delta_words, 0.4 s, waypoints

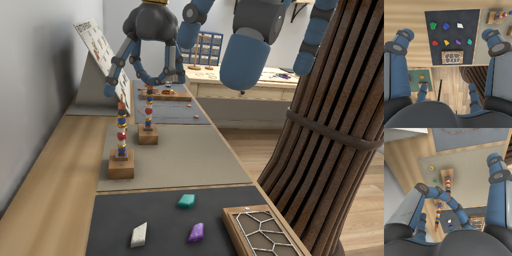R -85 166 589, 0 100 -1, 77 0 -64, 0, tips 0 -8 162, 119 0 176, 0 8 162, -116 0 177. L 90 27 222, -12 99 -3, -83 -8 55, 195, tips 0 110 179, 110 0 179, 0 -110 179, -110 0 179. Camera 319, 5 42 91, 99 -12 0

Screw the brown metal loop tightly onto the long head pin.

R near 1 cw 30t500506496i500500500m500491494r500500499 L right 0 tipaway 0
